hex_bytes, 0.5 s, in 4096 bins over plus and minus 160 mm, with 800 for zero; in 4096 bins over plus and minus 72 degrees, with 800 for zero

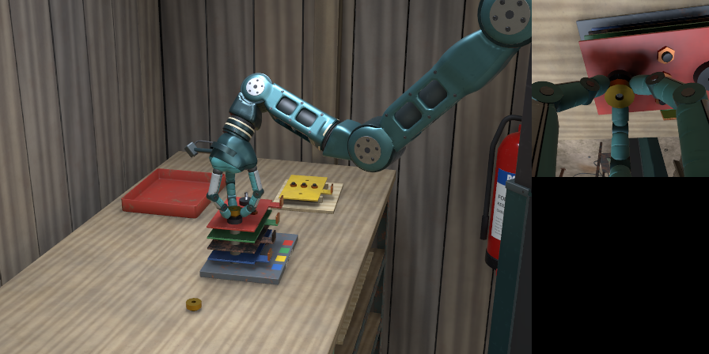R -66 572 1385, 1 100 0, 75 -1 66, 23, tips 0 -21 151, 17 10 151, -17 10 151. Base. Camera 1555, 0 34 94, 100 0 0

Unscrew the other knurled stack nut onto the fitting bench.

7FF8077FC809802884D4680078782E8BD86A856749867856800800800
